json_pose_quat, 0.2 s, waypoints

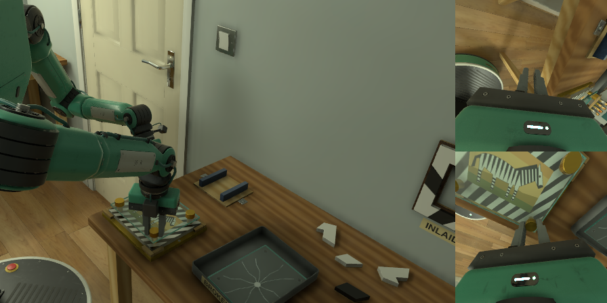R 553 -136 859, 0 1 -100, 100 -3 0, 24. L 483 215 779, 38 -33 -86, 65 -57 51, 13. Base. Camera 713 -883 1529, 0 87 -49, 99 6 10
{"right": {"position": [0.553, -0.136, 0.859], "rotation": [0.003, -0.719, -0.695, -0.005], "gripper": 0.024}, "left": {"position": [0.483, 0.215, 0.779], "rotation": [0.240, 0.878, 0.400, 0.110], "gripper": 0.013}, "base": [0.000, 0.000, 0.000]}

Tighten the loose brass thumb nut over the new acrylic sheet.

{"right": {"position": [0.554, -0.136, 0.858], "rotation": [0.001, -0.520, -0.854, -0.008], "gripper": 0.040}, "left": {"position": [0.483, 0.216, 0.779]}, "base": [0.000, 0.001, 0.000]}
